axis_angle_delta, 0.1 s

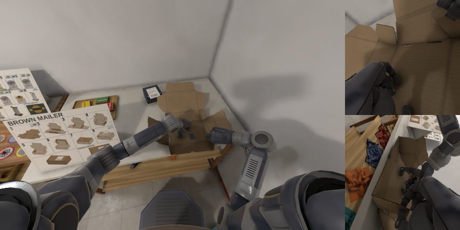R 408 -227 65, 59 1 -81, 7 100 7, 0, tips 18 37 106, 19 51 108, 7 44 64, -10 41 57, -21 40 52. L 479 -86 -1, 0 0 -100, -76 65 0, 30, tips 16 -16 107, 16 -79 107, 6 -44 74, -10 -40 66, -21 -39 59. Base. Camera 106 -2 623, 64 -2 -77, -3 -100 0

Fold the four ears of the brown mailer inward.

right position: 1.2 0.2 -0.1; rotation: -0.13 0.99 -0.08 9.2; thumb: 0.3 2.1 -1.5; index: 0.5 -2.0 -1.7; middle: 0.0 0.1 -0.1; ring: -0.1 0.1 -0.1; little: 0.0 0.0 0.0
left position: -0.1 0.1 -1.0; rotation: 0.15 0.96 0.23 0.2; gripper: 3.2; thumb: 0.1 0.1 0.1; index: 0.0 0.1 0.1; middle: 0.0 0.0 0.0; ring: 0.0 0.0 0.0; little: 0.0 0.0 0.1
base: 0.0 0.0 0.0
